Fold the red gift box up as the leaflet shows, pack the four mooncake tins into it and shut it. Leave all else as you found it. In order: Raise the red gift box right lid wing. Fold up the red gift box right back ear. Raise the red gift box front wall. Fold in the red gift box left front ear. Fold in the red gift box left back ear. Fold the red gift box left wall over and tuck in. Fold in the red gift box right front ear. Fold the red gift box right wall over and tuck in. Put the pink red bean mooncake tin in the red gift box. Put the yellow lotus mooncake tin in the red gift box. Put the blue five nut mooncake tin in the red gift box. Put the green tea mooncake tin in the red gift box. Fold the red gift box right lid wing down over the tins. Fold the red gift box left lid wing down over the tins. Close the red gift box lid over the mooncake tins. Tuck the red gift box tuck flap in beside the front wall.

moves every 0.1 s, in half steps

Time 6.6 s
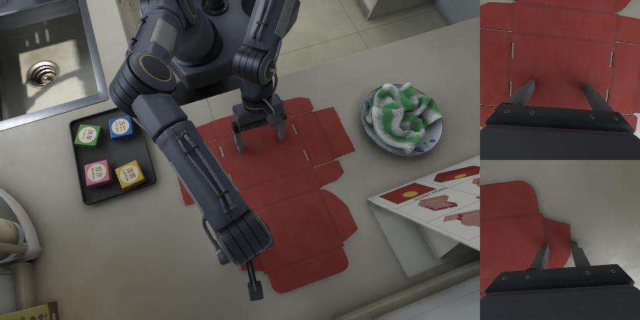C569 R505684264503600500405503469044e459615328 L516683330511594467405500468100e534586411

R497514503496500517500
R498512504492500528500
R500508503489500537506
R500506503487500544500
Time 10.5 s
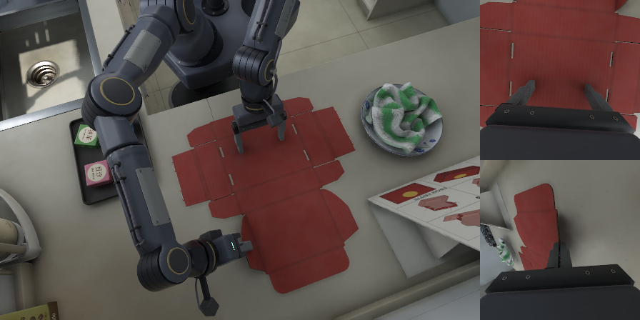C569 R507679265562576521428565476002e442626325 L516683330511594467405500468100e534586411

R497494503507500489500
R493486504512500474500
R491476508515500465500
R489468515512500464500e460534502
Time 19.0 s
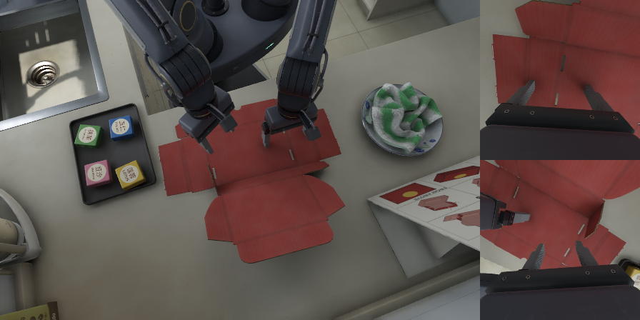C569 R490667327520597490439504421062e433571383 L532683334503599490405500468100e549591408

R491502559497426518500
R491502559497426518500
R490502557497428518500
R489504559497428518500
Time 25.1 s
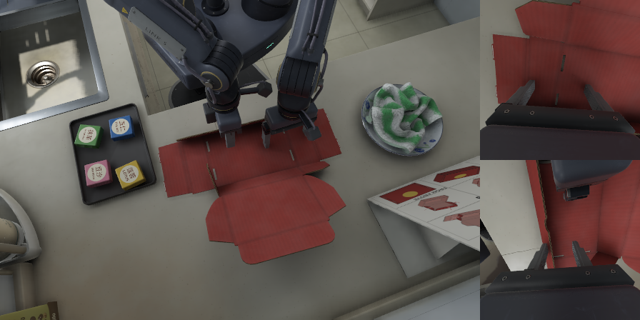C569 R495674330503599488525488404049e433576369 L532683334503599490405500468100e548591408

R511542460
R507546471
R503536485
hold
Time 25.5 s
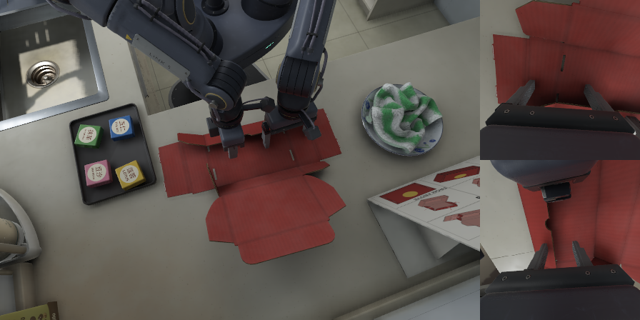C569 R496677326502600492525491403049e433581360 L532683334504599489405500468100e548591407

hold
hold
hold
hold
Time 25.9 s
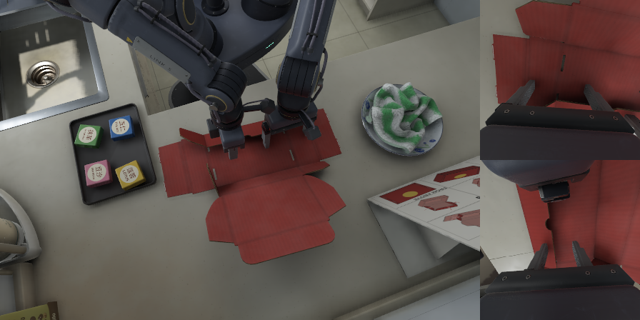C569 R496678325502600492525492403049e433582359 L532683334504599489405500468100e548591407

hold
R501522494
hold
hold
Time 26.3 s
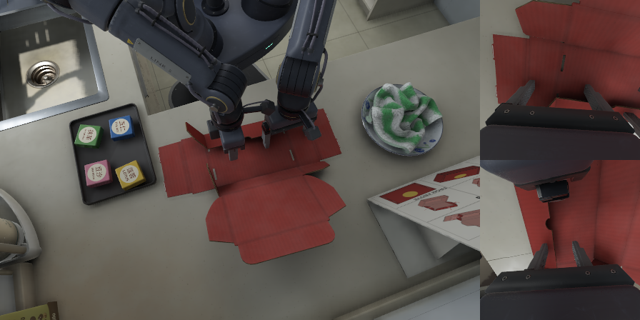C569 R496679325502600491525491404049e433582359 L532683334503599490405500468100e548591408

hold
hold
hold
hold
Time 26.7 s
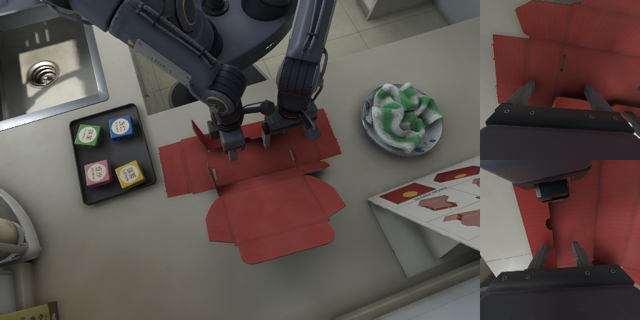C569 R496679325503600491525490404049e433582358 L532683334503599490405500468100e548591408

hold
hold
hold
R500476500
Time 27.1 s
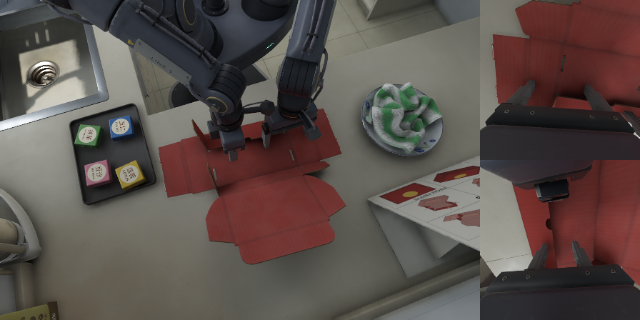C569 R496679325503600491525490404049e433582358 L532683334503599490405500468100e548591408

R499440498500504500500
R495420491501516502500
R493424485504532505500
R487448475508558506500
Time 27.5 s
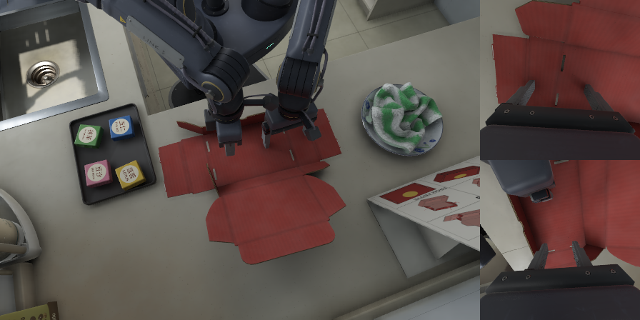C569 R495664322499600492509492401048e433578365 L532683334503599490405500468100e548591408

R482476466513578510500
R478490461515588511500e515526452
R480494462515590511500
R481494464515590511500
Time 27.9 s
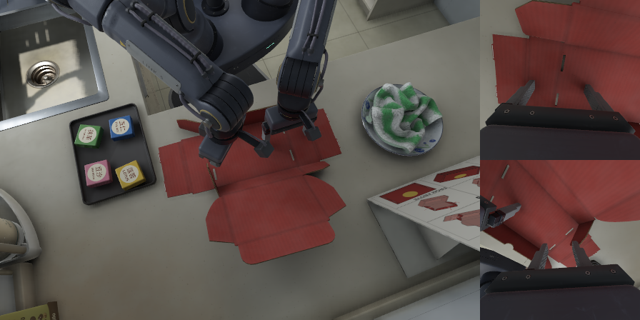C569 R491662314491599506448501414048e436582358 L532683334503599490405500468100e548591408

R484494464515590511500
R482496463513590513500
R484502464513588513500
R486528480510568510500
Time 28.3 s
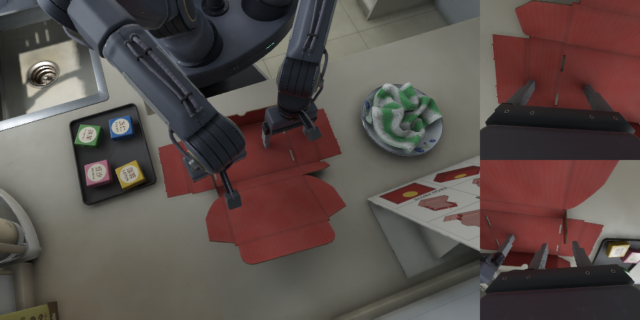C569 R487662306492597522408501461048e440586351 L532683334503599490405500468100e548591408

R489554496507546505500e497522477
R490572513503522503500e489520483
R495574519
R497552515
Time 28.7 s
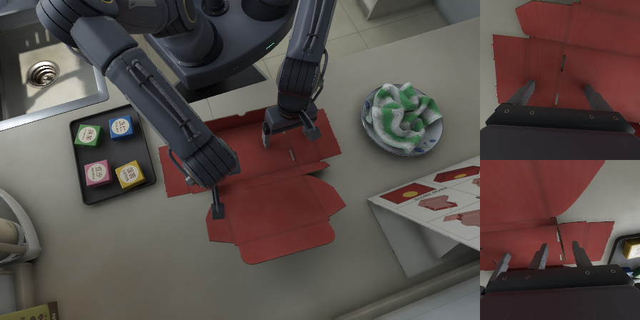C569 R486677309493596525403500475048e439590347 L532683334503599490405500468100e548591408

hold
hold
hold
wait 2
R501498504
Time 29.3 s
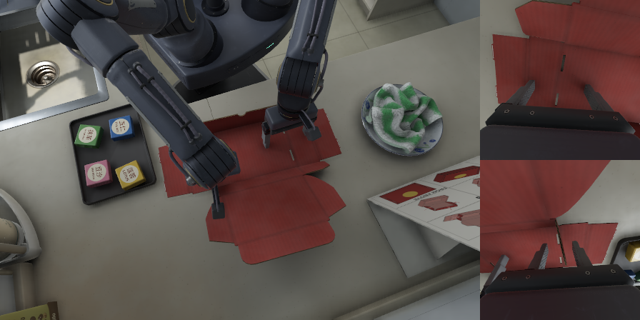C569 R486677309493597525403500475048e439591346 L532683334503599490405500468100e548591408

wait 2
R501498502
hold
R501498502500500500460
R501500502499500498460
R501500502497500500460
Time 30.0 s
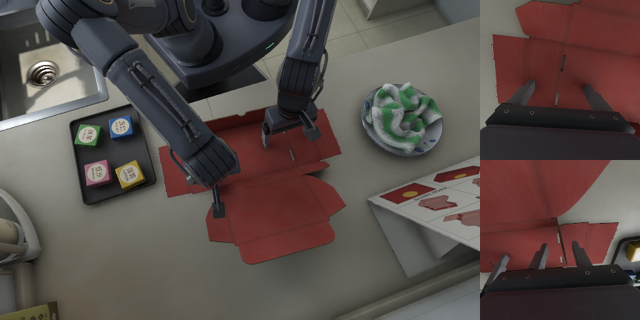C569 R486677309494597525403500475048e439590346 L532683334503599490405500468100e548591408

hold
hold
hold
hold
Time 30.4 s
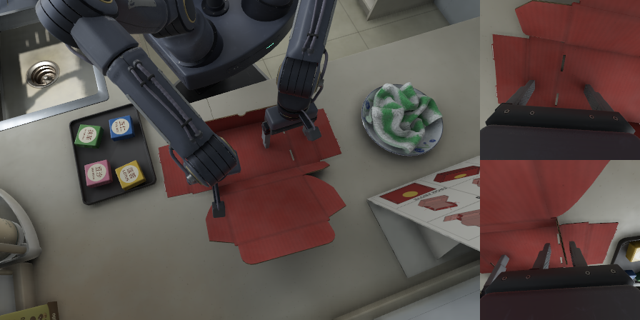C569 R486677309493597524403500475030e439590347 L532683334503599490405500468100e548591408

R501498502500500500463
hold
hold
hold
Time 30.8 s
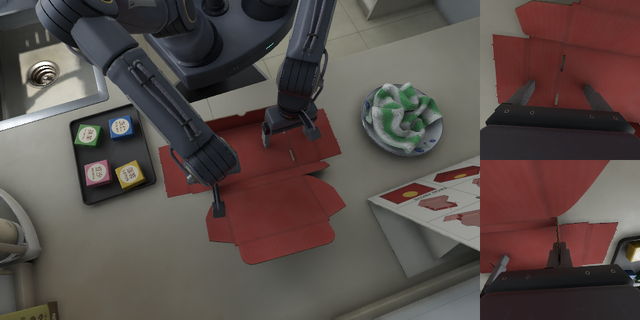C569 R486677309493597524403500475002e439590347 L532683334503599490405500468100e548591408

hold
hold
R499506506482500494500
R498512510463500489500
R498514510453500487500
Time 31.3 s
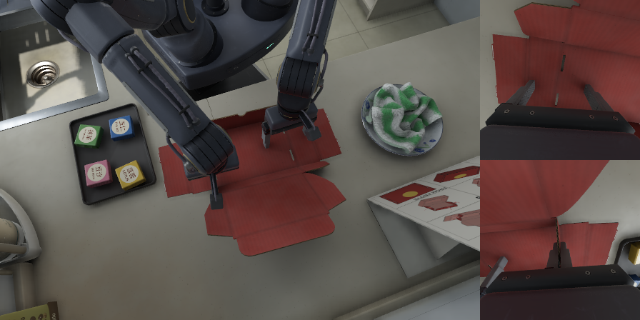C569 R486678310497599511403500475002e437586352 L532683334503599490405500468100e548591408

R498514507456500487500
R499516506457500489500
R498516504457500489500
R500514503468500493500
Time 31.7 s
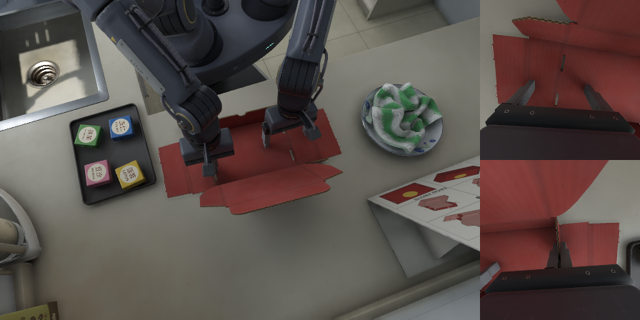C569 R485682311506597478403500475002e435577365 L532683334503599490405500468100e548591408

R501514502482500494500
R502518499493500498500
R502522499
hold
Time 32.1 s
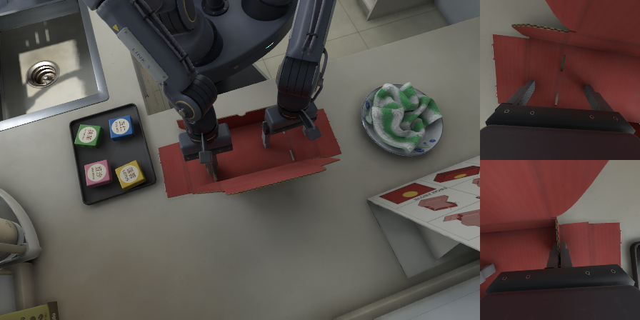C569 R485683311508594468403500475002e436576367 L532683334504599489405500468100e548591407

hold
L501486504503502500460
L499450506503502500460
L499416506498502501460
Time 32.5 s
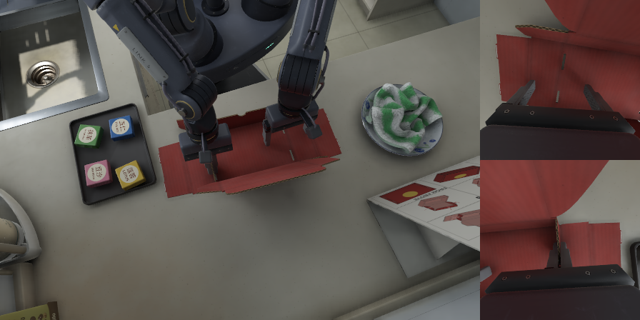C569 R485683311508594468403500475002e435576368 L532679334503600491405500468092e548590409

L498414520497502503460
L500442557492502506460
L499472597489504512460
L502490620489506515460
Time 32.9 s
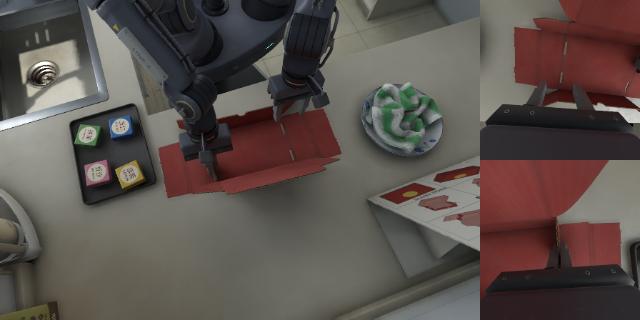C569 R485683311508594468403500475002e436576368 L532667345499599485405494470046e553579423

L501498618489506515468
L498518595490506513500
L493540568493504511500
L492560528497502505500
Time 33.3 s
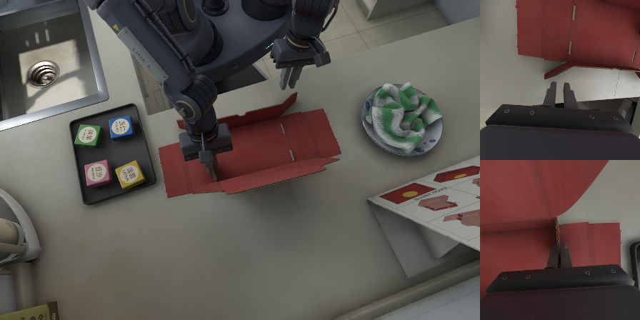C569 R485683311508594468403500475002e436576367 L532670365489597478405484475014e559572441

L497566497e510518461
L528546472503502503500e526526456
L560516453504500505500e540530467
L561496442505500506500e539532468
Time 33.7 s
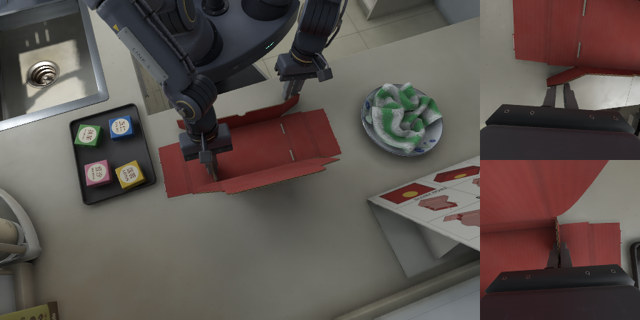C569 R485683311508594468403500475002e436576368 L537679361487597479405482475014e564576434

L539494437506502508500e530536457
L514494432512504511500e518542444
L494498433516504513500
L471498433519504510500
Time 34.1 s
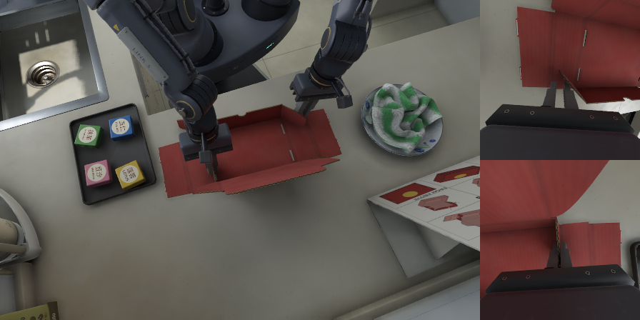C569 R485683311508594468403500475002e436576368 L541678347479597487406476475014e568585422

L453496443521506506500
L434496458518504503500
L429500480511502501500
L427502506504500499500
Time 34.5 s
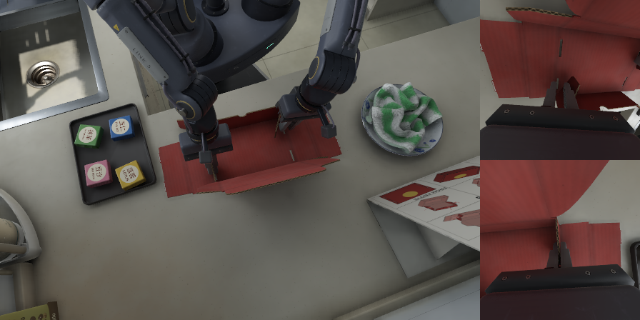C569 R485683311508594468403500475002e436576368 L529678339476597500406477475014e561593410

L435504525
L459504523500500500500
L485502510
hold
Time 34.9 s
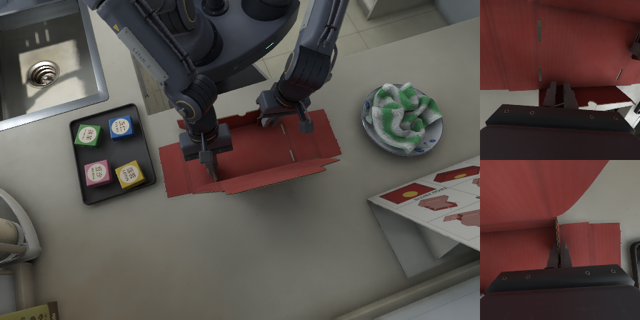C569 R485683311508594468403500475002e436576368 L520678343477597501406478475014e557591410

L500500500
hold
hold
hold
L500502497
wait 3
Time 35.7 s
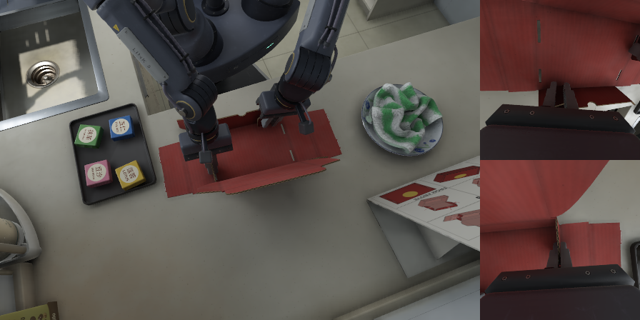C569 R485683311508594468403500475002e436576368 L520679342476597501406477475014e557591410

L512458490
L529422476500500503500
L564424461495500512500
L594464457489498522500
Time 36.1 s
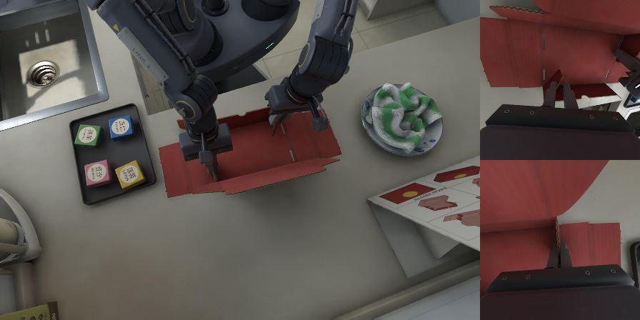C569 R485683311508594468403500475002e436576367 L526667338473596500407474475014e560591411

L614486453484498528500
L617494450484498531500
L613500439486496530500
L597504428488496526500
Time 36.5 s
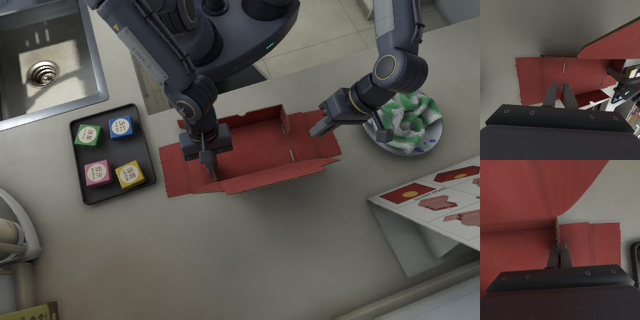C569 R485683311508594468403500475002e436576368 L550665327454588490415453477014e575601410

L560510428488498517500
L525516436493498511500
L506520438495498507500
L494532448
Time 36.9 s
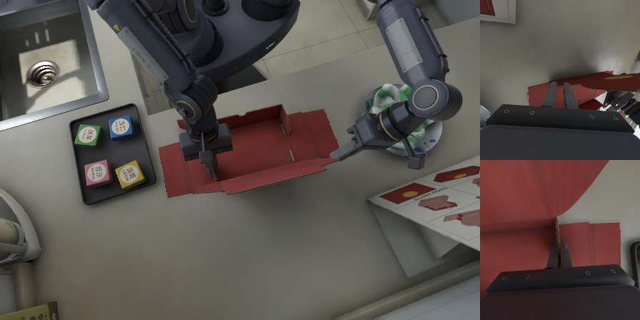C569 R485683311508594468403500475002e436576368 L558668313445582485420443479014e573620398

L478550467
L472552492
L479530522497498497500
R502522499 L490508544495496494500
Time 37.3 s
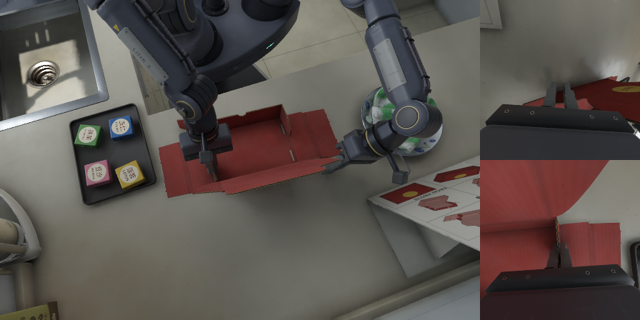C569 R485683311508594468403500475002e436576368 L553677311446582483420443479014e573622397

L492502550496496493500
L478506552494494492500
L460508556487490490500
L438506551485488479500
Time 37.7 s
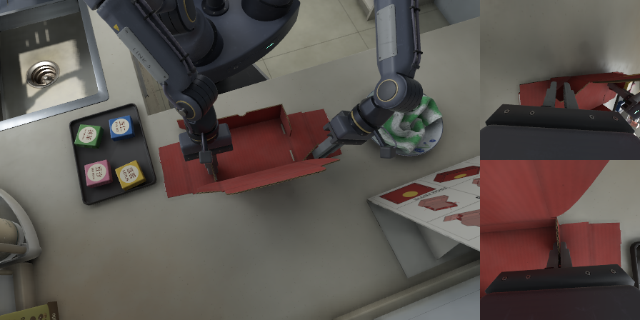C569 R485683311508594468403500475002e436576368 L549678321452584475418447478014e579605410

L424504537485488466500
L414500511487490459500
L424500490488492460500
L438502463489494465500e395478473
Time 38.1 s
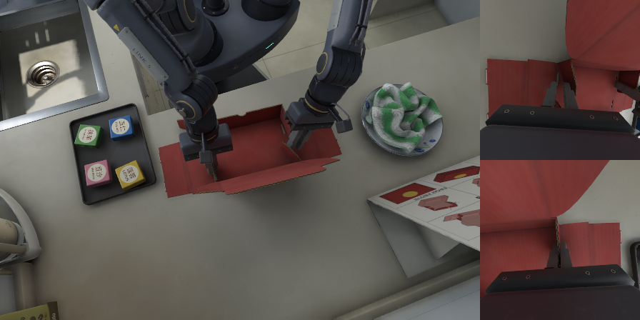C569 R485683311508594468403500475002e436576367 L534678325477590463409467476014e562589414

L451504444492496471500
L469504453495496481500
L487500477498498491500
hold
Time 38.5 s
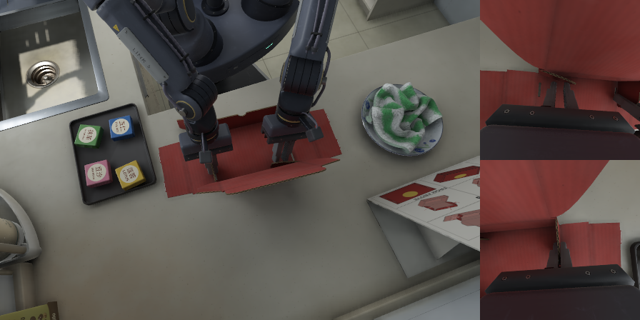C569 R485683311508594468403500475002e436576368 L527679317491591459405479475014e548590408

hold
hold
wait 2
L503502500
hold
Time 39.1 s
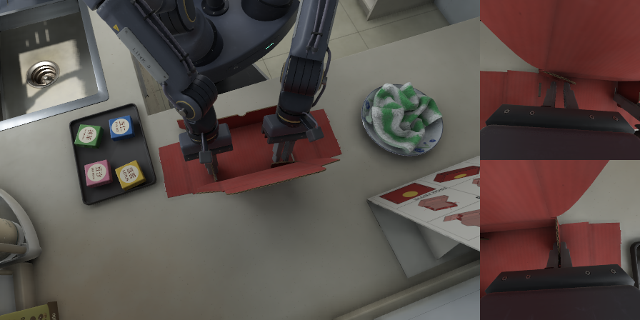C569 R485683311508594468403500475002e436576367 L527679317491591459405479475014e548590408

hold
hold
L506464511510502500538
L516430523517504499500
L538428536524504498500
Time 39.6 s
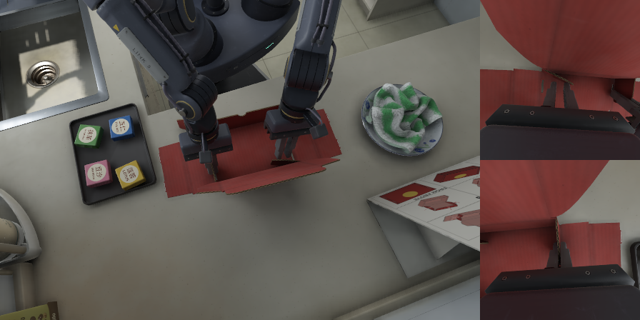C569 R485683311508594468403500475002e436576367 L528672319491593464405481475016e550588411

L559454547526504497500
L574478553529502497500
L583492556527502496500
L585502557527502496500
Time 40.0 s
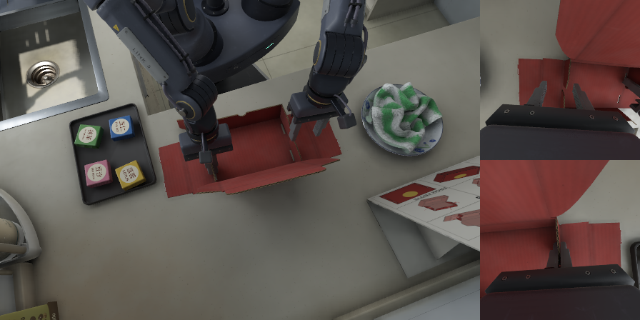C569 R485683311508594468403500475002e436576368 L542666329493598483404488474052e556587414

L584506555525504495500
L570526544520502496500
L549548532516502497500
L525566518
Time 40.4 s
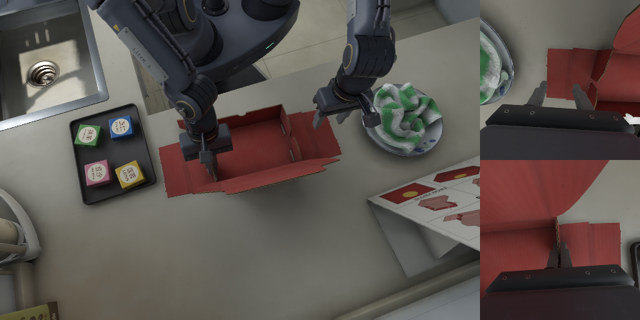C569 R485683311508594468403500475002e436576368 L557671338495600497403495475052e561588414

L511566507504500499500
L500542500
L499518498
hold
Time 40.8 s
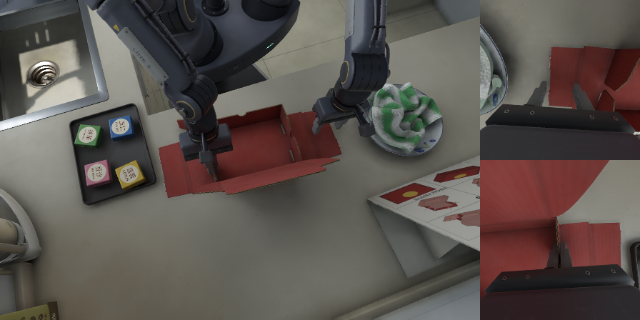C569 R485683311508594468403500475002e436576368 L558680339496600499403495475052e562591412

L500500500
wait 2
L499498498
L497498500
hold
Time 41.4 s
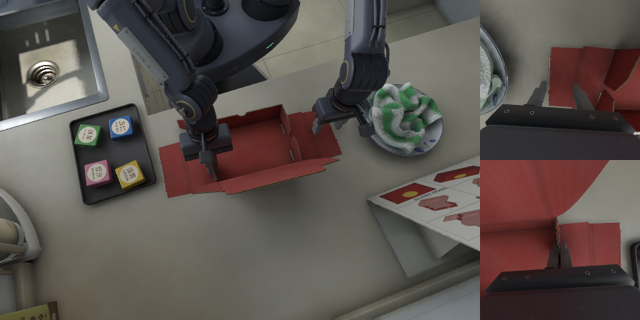C569 R485683311508594468403500475002e436576368 L558680339496600499403495475052e562591412

hold
hold
L502516499
L502530499500500497500
L500534500
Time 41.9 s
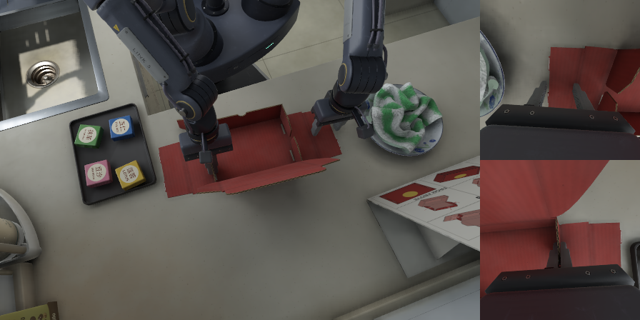C569 R485683311508594468403500475002e436576368 L558683339496600499403496475052e562592411

L499524498500500497500
L500518500500500497500
hold
hold
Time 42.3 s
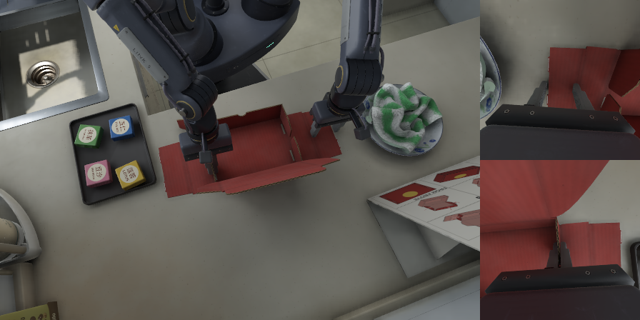C569 R485683311508594468403500475002e436576367 L558684339497600498403497475052e562592411

L500518500503500497496
hold
L500518500502500496500
hold
